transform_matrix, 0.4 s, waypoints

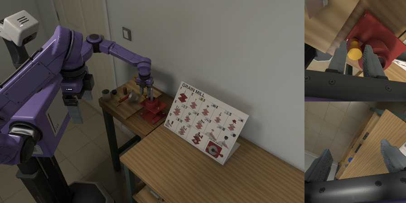R 356 -228 601, 0 0 -100, 0 100 0, 94. L 479 400 153, 1 0 -100, 97 -25 1, 33. Base. Camera 605 -743 1085, -6 75 -66, 100 7 -1
right matrix: -1.000 -0.003 -0.001 0.356 -0.003 1.000 -0.003 -0.228 0.001 -0.003 -1.000 0.601; gripper: 0.094
left matrix: 0.245 0.969 0.007 0.479 0.969 -0.245 -0.002 0.400 0.000 0.007 -1.000 0.153; gripper: 0.033
base: 0.000 0.000 0.000

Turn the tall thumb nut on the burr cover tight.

right matrix: -1.000 -0.003 0.002 0.354 -0.003 1.000 0.001 -0.233 -0.002 0.001 -1.000 0.601
left matrix: 0.157 0.988 0.001 0.478 0.988 -0.157 -0.002 0.397 -0.002 0.001 -1.000 0.155; gripper: 0.017
base: 0.000 0.000 -0.001
